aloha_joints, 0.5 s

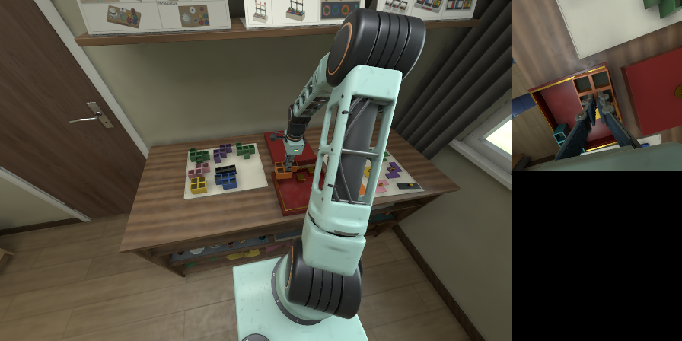R joints 24 35 11 106 -10 39 -93, 498 -124 124, 2 0 -100, 100 -7 2, 6. Torso joints 381. Base. Camera -4 121 733, 63 -11 -77, -18 -98 0
[0.412, 0.609, 0.192, 1.857, -0.169, 0.676, -1.620, 0.04, 0.381, 0.000, 0.000, 0.000]

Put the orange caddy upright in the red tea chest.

[0.434, 0.623, 0.207, 1.861, -0.186, 0.664, -1.684, 0.00, 0.381, 0.000, 0.000, 0.000]
